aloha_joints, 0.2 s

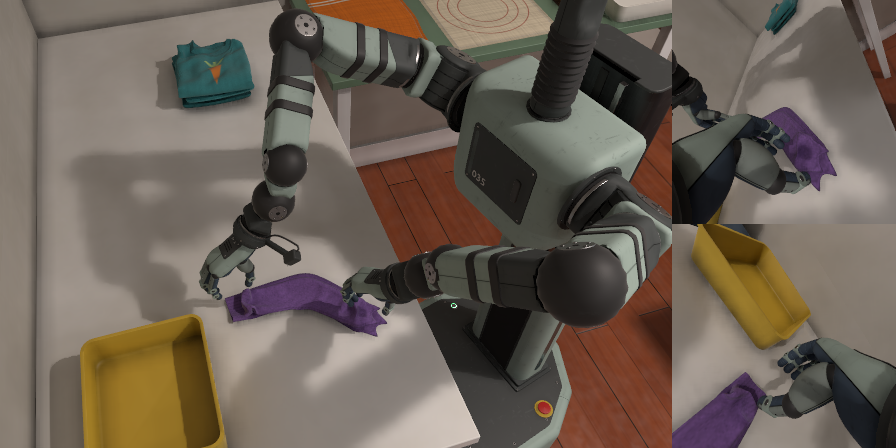R joints 119 25 52 101 55 16 -9, 568 -155 81, 0 0 -100, 99 -13 0, 44, tips 12 11 105, 17 67 105, 4 68 105, -11 68 103. L joints 126 19 45 130 15 13 -58, 367 -7 66, 1 0 -100, -40 92 -1, 45, tips 13 -11 105, 18 -68 105, 4 -69 105, -11 -69 102. Torso joints 670. Base. Camera 739 476 1001, -34 -55 -76, -85 53 0
[2.197, 0.338, 0.781, 2.274, 0.253, 0.232, -1.014, 0.56, 0.013, -0.011, 0.105, 0.018, -0.068, 0.105, 0.004, -0.069, 0.105, -0.011, -0.069, 0.102, 2.068, 0.443, 0.905, 1.771, 0.954, 0.285, -0.164, 0.55, 0.012, 0.011, 0.105, 0.017, 0.067, 0.105, 0.004, 0.068, 0.105, -0.011, 0.068, 0.103, 0.670, 0.000, 0.000, 0.000]

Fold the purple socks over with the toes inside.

[2.177, 0.331, 0.774, 2.269, 0.246, 0.248, -1.025, 0.48, 0.013, -0.012, 0.105, 0.018, -0.067, 0.105, 0.003, -0.069, 0.105, -0.011, -0.067, 0.102, 2.068, 0.443, 0.904, 1.770, 0.954, 0.285, -0.164, 0.55, 0.013, 0.011, 0.105, 0.018, 0.067, 0.105, 0.004, 0.068, 0.105, -0.010, 0.067, 0.102, 0.670, 0.000, 0.000, 0.000]
